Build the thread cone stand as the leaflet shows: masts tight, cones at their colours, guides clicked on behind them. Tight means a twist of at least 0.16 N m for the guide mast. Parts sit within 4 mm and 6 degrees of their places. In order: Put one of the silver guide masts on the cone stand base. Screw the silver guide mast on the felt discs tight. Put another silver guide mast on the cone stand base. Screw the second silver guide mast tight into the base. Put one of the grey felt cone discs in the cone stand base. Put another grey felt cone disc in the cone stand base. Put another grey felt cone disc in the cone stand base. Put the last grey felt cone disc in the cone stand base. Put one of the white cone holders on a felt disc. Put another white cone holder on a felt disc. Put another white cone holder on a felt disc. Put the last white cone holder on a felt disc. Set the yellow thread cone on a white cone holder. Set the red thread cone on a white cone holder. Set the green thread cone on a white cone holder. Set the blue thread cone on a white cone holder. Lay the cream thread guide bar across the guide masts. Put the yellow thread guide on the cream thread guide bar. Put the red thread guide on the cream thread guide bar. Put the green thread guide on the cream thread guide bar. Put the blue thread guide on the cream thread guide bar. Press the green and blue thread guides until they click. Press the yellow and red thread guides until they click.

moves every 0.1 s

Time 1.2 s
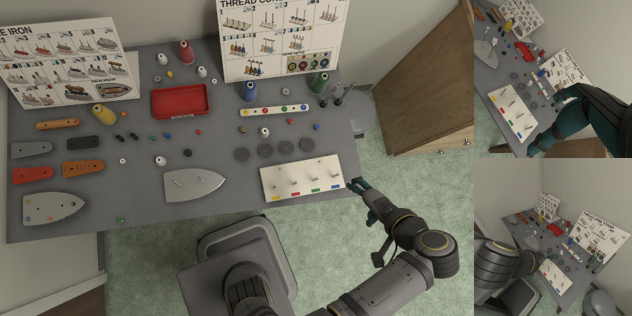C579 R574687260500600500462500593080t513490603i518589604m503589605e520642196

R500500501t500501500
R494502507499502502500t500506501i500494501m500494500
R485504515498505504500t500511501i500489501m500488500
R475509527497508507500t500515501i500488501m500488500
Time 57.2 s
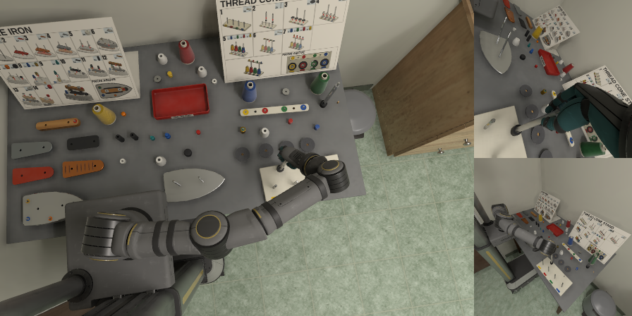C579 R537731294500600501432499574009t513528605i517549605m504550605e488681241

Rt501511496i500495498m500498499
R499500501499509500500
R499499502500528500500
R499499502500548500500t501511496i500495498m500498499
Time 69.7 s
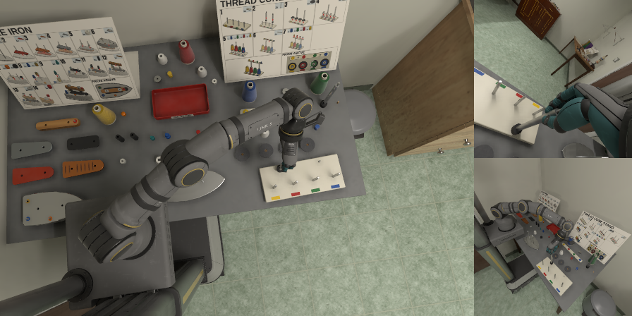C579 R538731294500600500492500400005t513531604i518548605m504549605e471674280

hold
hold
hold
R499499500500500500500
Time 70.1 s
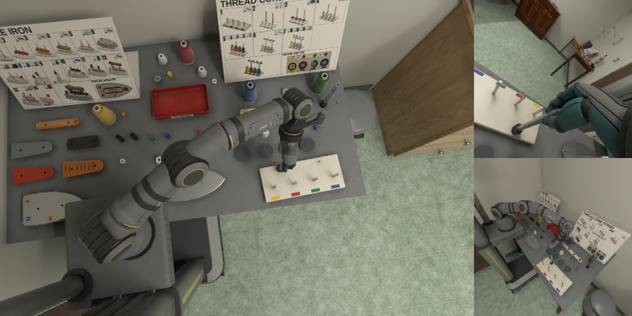C579 R538731294500600500492500400005t513532604i517549605m504550605e471675280

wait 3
Rt501511496i500493498
Rt500504499i500497500m500499500
Rt500499500i500501500m500501500
Rt500499500
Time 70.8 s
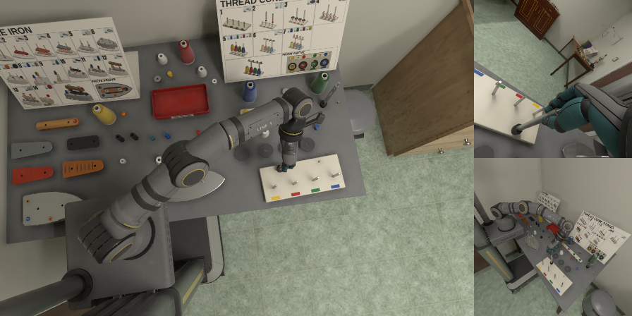C579 R538731294501600499491499400006t513531604i518549605m504550605e471676280

Rt500498500i499502500m500502500
Rt500498500i500502500m500503500
Rt500497500i500503500m500504500
Rm500502500
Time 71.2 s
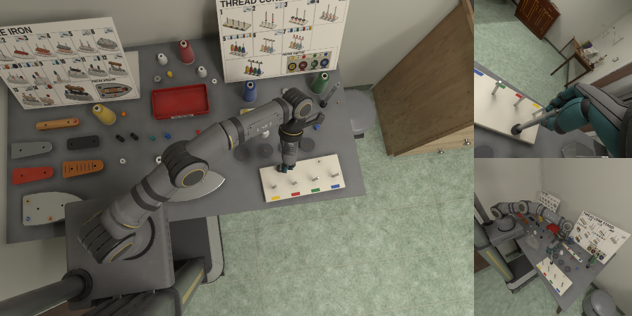C579 R538731294500600500492500400012t513528604i518552605m504553605e471675280

Rt500497500
hold
Rt500498500
hold
Ri500501500
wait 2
R499498499500499500500t500495500i500505500m500505500
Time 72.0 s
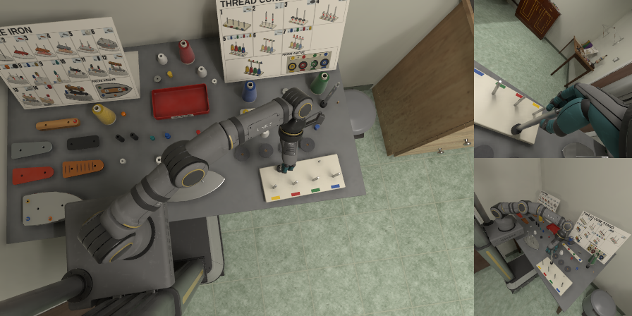C579 R538731294500600500492500400017t513525604i518554605m504554605e471675280

R498499499t500489500i500510500m500511500
R497504499500499495500i500510500
R497511499499499490500
R496514499499499484500
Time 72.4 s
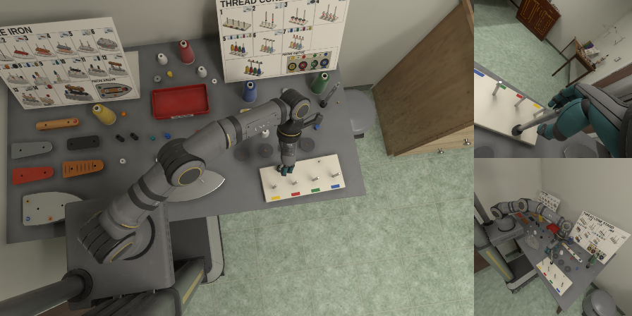C579 R538732294504600500493500400037t513515604i518564605m504564605e469672281

R496515500498500480500
R495514500498500478500
R495516500498500478500
R496527500499499482500
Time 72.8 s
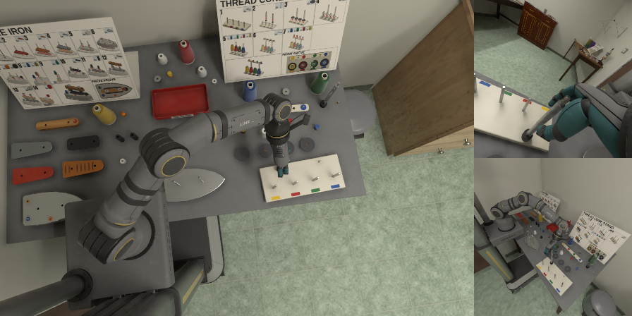C579 R537737294526596498493500400038t513514604i518565605m504565605e460665285

R497538499499498487500
R498548499
R499550500500498497500
R499547500
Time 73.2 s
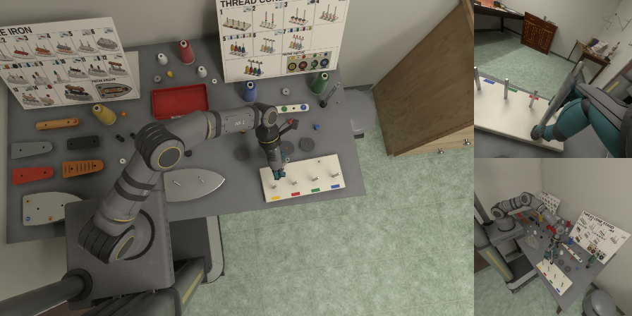C579 R537751293537593498495500400039t513514604i518565605m504565605e458670289

R500540500
R500532500500499500500
R500525500
R499517500500499500500
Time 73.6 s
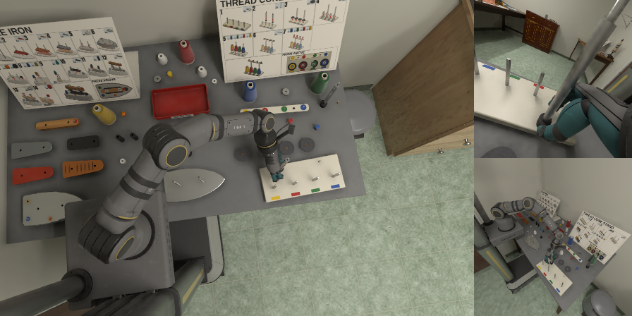C579 R537761293537593498496500400039t513514604i518565605m504565605e460677291

hold
hold
hold
hold
hold
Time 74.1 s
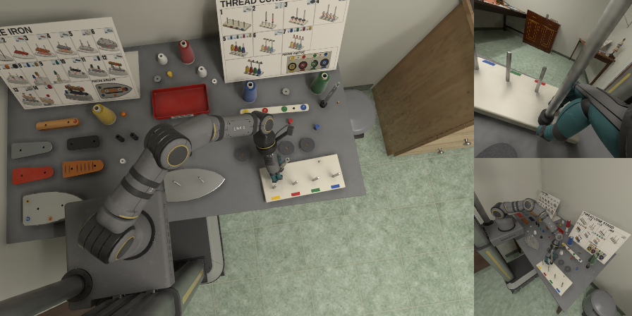C579 R537765293537593499496500400039t513514604i518565605m504565605e460678291

hold
R501499500
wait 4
R499501501
Rt500503500i500497500m500497500
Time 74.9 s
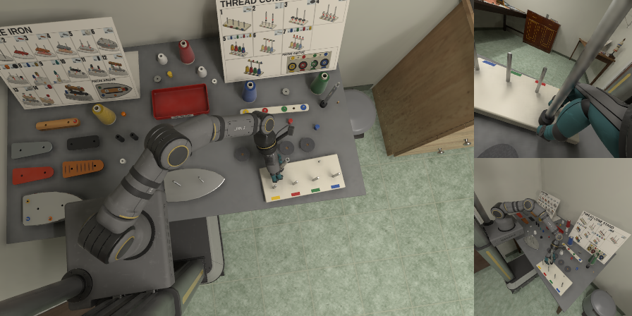C579 R537765293537593499496500400039t513514604i518565605m504565605e460678291

Rt500506500i500495500m500495500
Rm500495500
Rt500504500i500495500m500495500
Rt500504500i500495500m500495500
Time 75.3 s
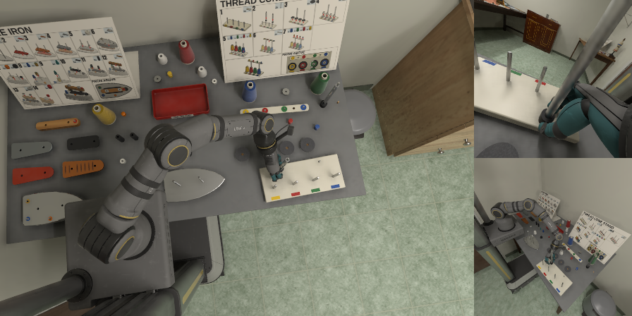C579 R537765294537593499496500400028t513519604i518560605m504560605e460678291

Ri500495500m500495500
Rt500501500i500495500m500495500
Rt500499500i500495500m500495500
Ri500495500m500495500
